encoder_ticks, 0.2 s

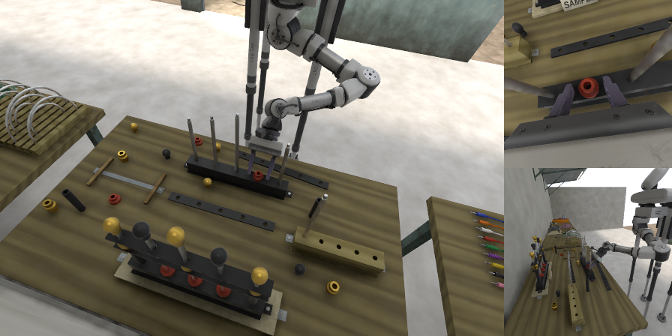R joints -79 78 103 131 147 63 -64, 739 67 885, 71 -1 -70, 0 -100 1, 55. Torso joints 664. Base. Camera 1247 164 1556, -61 -15 -78, -30 95 5
1147,2935,3218,3541,3722,2770,1321,55,664,0,0,2048

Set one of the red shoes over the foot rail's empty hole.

1120,2948,3207,3586,3707,2787,1318,42,664,0,0,2048
